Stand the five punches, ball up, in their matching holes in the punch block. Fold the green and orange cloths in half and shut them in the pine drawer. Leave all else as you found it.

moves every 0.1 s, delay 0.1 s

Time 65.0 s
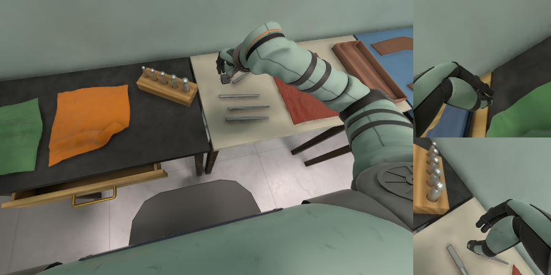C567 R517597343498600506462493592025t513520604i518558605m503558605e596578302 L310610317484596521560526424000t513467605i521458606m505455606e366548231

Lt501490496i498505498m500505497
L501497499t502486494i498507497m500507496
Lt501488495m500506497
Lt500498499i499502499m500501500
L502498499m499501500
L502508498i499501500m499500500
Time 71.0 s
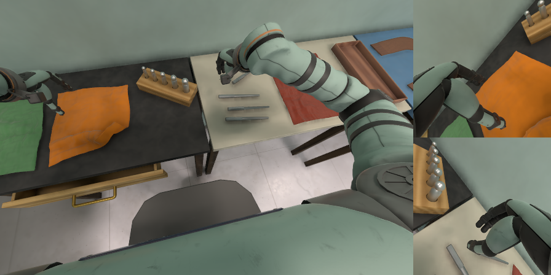C567 R517597343497600506462493592025t513520604i518558605m503558605e596578302 L404596318500600500513500401070t513503605i520421607m505419606e367540233

Li500496498
Li500496498
Li500496498 B499502500
Li500497498 B494506500
Li500497498 B488512500
Li500497498 B482519500
Li501496498 B477525500
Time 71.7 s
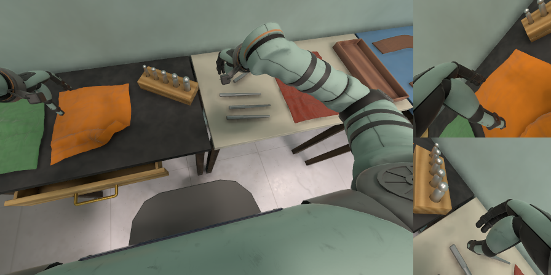C568 R516598342497600506462494592025t513520604i518558605m503558605e595577300 L404596317500600499513499401070t513503605i519421607m505419606e366539231

L497499497i501496498 B471531500
Li501496498 B466536501
Li500496498 B463540501
Li500497498 B460544500
Li500497498 B457546500
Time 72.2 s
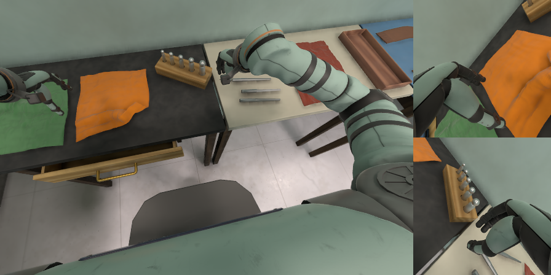C567 R516597342497600506462493592025t513520604i518558605m503558605e596578301 L404596317500600500513500401070t513503605i520421607m505419606e366540232

Li500497498 B455548500
Li500496498 B454549500
Li500496498 B454549501
Li501496498 B454549501
Li501496498 B456547500
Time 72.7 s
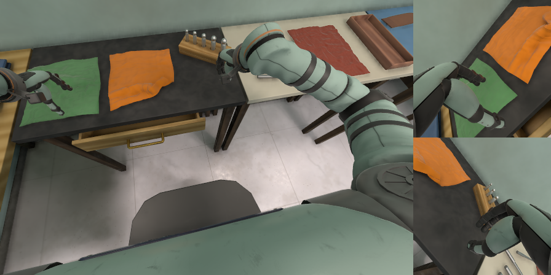C567 R517597343497600506462493592025t513520604i518558605m503558605e596578302 L404596318500600500513500401070t513503605i519421607m505419606e367540233

Li501497498 B459544500
Li500497498 B462540501
Li500497498 B466537500
Li500496498 B470532500
Li500496498 B475526500
